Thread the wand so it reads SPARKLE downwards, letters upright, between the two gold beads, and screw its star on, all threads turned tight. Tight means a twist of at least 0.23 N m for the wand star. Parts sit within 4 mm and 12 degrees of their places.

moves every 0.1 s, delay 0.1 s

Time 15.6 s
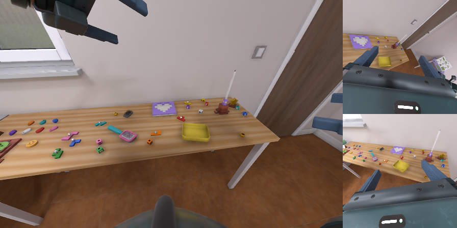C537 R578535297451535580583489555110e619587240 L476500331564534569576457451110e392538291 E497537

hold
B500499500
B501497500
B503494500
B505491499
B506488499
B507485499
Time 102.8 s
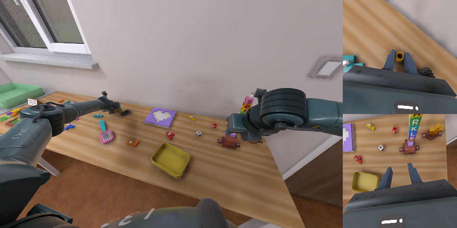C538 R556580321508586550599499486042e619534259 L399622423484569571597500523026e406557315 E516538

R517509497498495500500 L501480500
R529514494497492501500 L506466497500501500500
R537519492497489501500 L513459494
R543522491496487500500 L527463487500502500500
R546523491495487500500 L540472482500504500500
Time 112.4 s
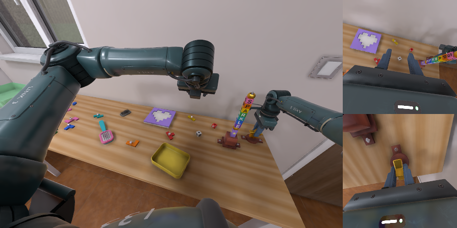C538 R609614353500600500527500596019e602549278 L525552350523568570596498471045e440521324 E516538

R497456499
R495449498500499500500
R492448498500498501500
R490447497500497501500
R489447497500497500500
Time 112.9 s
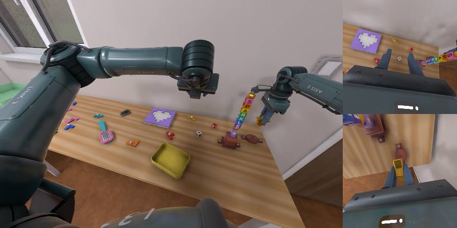C538 R607589352500600501525499597019e604538276 L525552350523568570596498471045e440521324 E516538

R489447496500497500500
R488447497500496500500
R488447497500496501500
R488447496499497501500
R486449495499496500500
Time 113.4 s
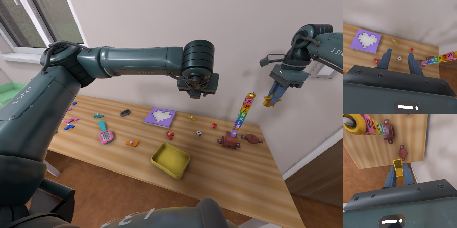C538 R601560350500600501519499598019e601524276 L525552350523568570596498471045e440521324 E516538

R482452495500495500500
R474461493500492500500
R467472491500490500500
R471486492500491500500e500487493
R479495494500494500500e501489493
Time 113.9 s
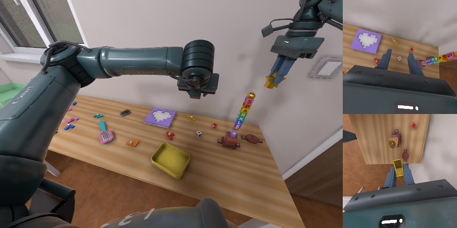C538 R587539346501600501505499600019e594513277 L525552350523568570596498471045e440521324 E516538

R490500496500497500500
hold
R500500500500500501500
hold
R499501500
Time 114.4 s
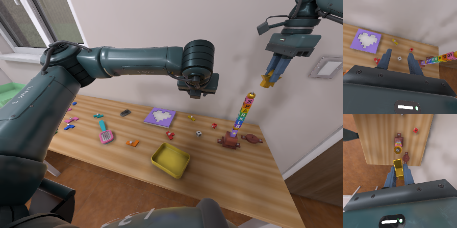C538 R584539345500600501501499600019e595510275 L525552350523568570596498471045e440521324 E516538

R494502501
R487503501
R482504502
R481505502
R487507501
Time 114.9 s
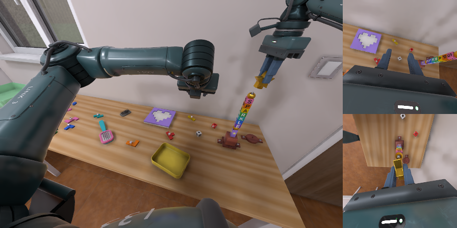C538 R578540346500600501501499600019e594511276 L525552350523568570596498471045e440521324 E516538

R494509500
R498509500
R499507500
R500505500
R501505500
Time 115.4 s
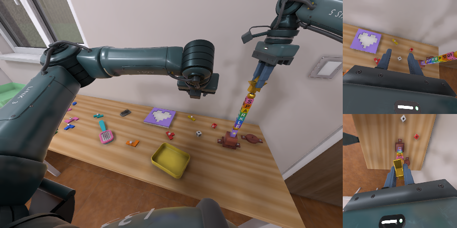C538 R575545346500600501501499600019e595512276 L525552350523568570596498471045e440521324 E516538

R501503500499500500500
hold
hold
hold
R500502500500510501500
R500502500500523500500
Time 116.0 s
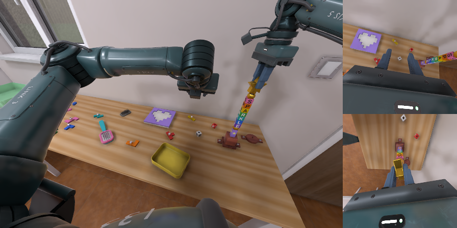C538 R575545346500600500501500600019e595513276 L525552350523568570596498471045e440521324 E516538

R500502501500536500500
R500502501500545501500
R500502501500550501500
R500502501500551500500
R500502501500551500500
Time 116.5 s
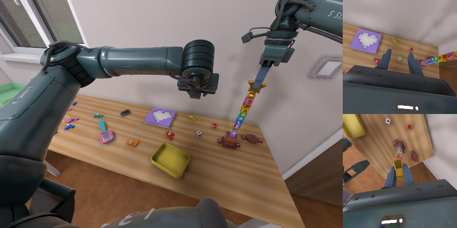C538 R575545346500600500563500578019e595512276 L525552350523568570596498471045e440521324 E516538

R500502501500551500500e500496496
R500502500501551500500
R500502501501551500500
R500502501500551500500
R500502501500551500500
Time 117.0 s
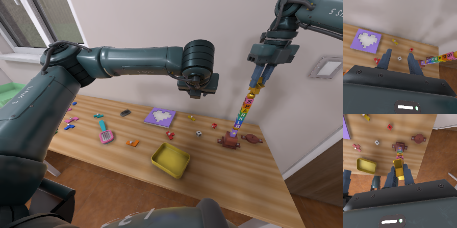C538 R575545346500600500600500495019e594510275 L525552350523568570596498471045e440521324 E516538

R500502501501552500500
R501502501501551500500
R501502501500551500500e499494497
R501502501500551500500
R500502501500551499500
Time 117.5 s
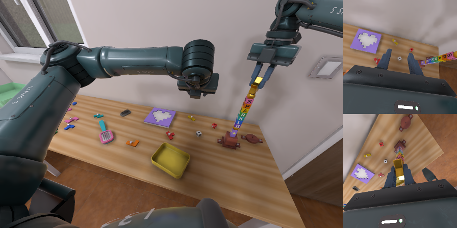C538 R575546346499600500547500412019e593507274 L525552350523568570596498471045e440521324 E516538

R500502501500551499500
R500501501500551499500
R501501501500551499500
R501501501500551500500
R501501500500549500500
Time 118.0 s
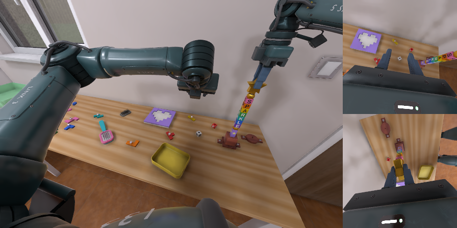C538 R575546346500600500456500410019e592505274 L525552350523568570596498471045e440521324 E516538

R500501500500540499500
R500501500500529499500
R500501500500516500500
hold
hold
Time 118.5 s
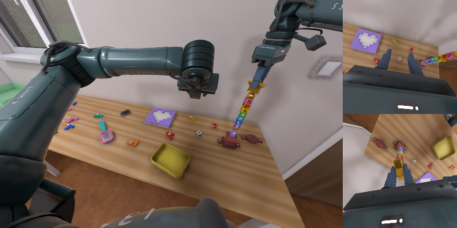C538 R575546346500600500416500446019e592504273 L525552350523568570596498471045e440521324 E516538

hold
R500501501500499499540
R500501501500498499540
R500501500500498500540
R500500500500497500540
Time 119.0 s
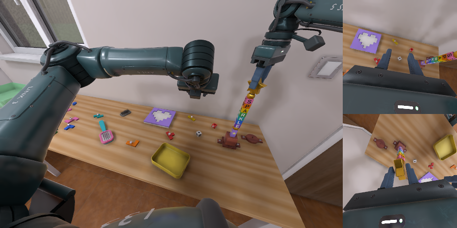C538 R575546346501600500416500446036e592504273 L525552350523568570596498471045e440521324 E516538

R500499500500489500537
R500500500500477500500
R500500500500464500500
R501500500500453500500
R500500500500449500500
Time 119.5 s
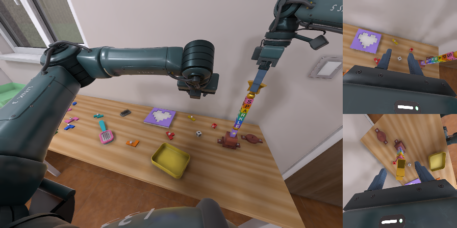C538 R575546346500600500445500416078e592505274 L525552350523568570596498471045e440521324 E516538

R500501500500448500500e501502500
R500500500500448500500
R500500500500448500500
R500500500500448500500
R500500500500448500500
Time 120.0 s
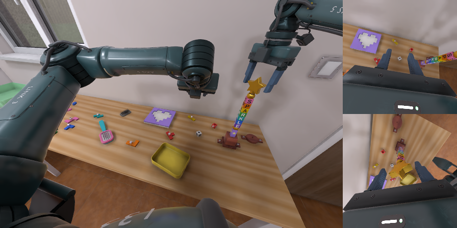C538 R575546346500600500538500408078e593507274 L525552350523568570596498471045e440521324 E516538

R500500500500448500500
R500500500500448500500
R500501500500448500500
R500501500500449500500
R500500499500448500500
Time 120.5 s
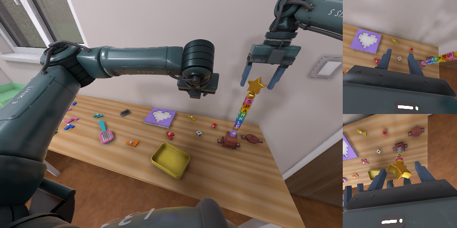C538 R575546346500600500598500479078e594510275 L525552350523568570596498471045e440521324 E516538

R500500500500448500500
R500500500500448500500
R500500500500447500500
R500500500500448501500
R501500500500448500500
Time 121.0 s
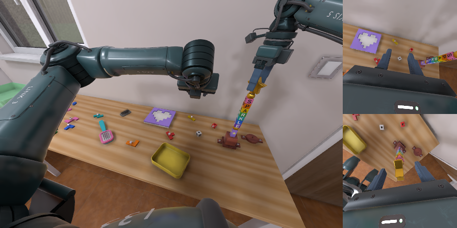C538 R575546346500600500572500569078e594512276 L525552350523568570596498471045e440521324 E516538

R501500500500448500500
R500500500500447500500e500500500
R500500500500448501500
R500500500500448500500
R500501500500448500500
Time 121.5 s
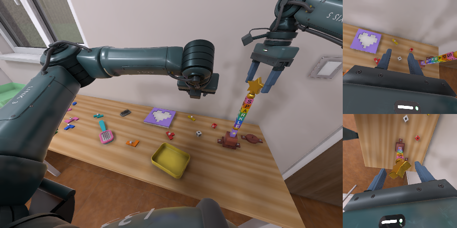C538 R575546346500600500483500599078e595513276 L525552350523568570596498471045e440521324 E516538

R500500500500448500500
R500500500500448500500
R500500500500449500460
R500500500500448500460
R500500500500449500460
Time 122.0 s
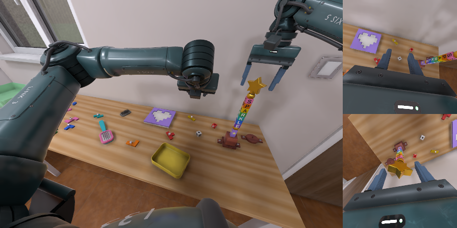C538 R575546346500600500410500543072e595515277 L525552350523568570596498471045e440521324 E516538

R500500500500458500460
R500500500500470500460
R500500500500484500466
hold
hold
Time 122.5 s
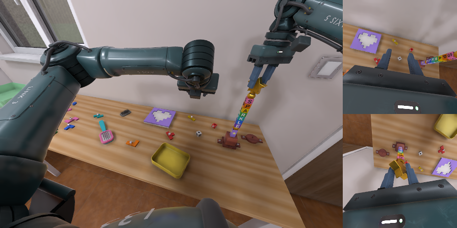C538 R575546346500600500401500487027e595516277 L525552350523568570596498471045e440521324 E516538

R500500500500500500500
hold
R500500499500502500500
R500500500499511500495
R500500500499522500500
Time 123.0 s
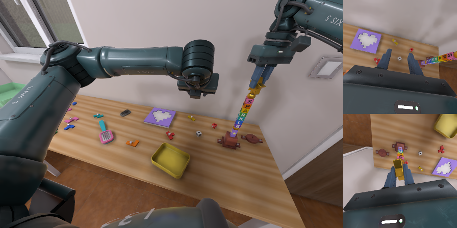C538 R575546346500600500400500490019e595516277 L525552350523568570596498471045e440521324 E516538

R500500500499536500500
R500500499500547500500e500495498
R500500499500551500500
R500500500500552500500
R500500500499553500500
